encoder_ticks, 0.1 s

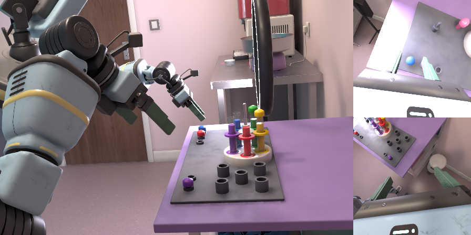R joints 98 44 -33 131 -91 99 27, 428 -153 278, 39 47 -79, 77 -64 0, 110. L joints 144 111 -115 115 -108 61 18, 413 589 80, 56 9 -82, 16 -99 0, 54. Torso joints 403. Camera 641 -867 482, -21 94 -26, 98 19 -11
3169,2553,1677,3533,1012,3174,2360,110,3682,3306,743,3357,818,2740,2252,54,403

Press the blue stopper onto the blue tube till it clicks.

3169,2552,1676,3533,1012,3174,2360,110,3675,3304,731,3356,810,2723,2258,48,403
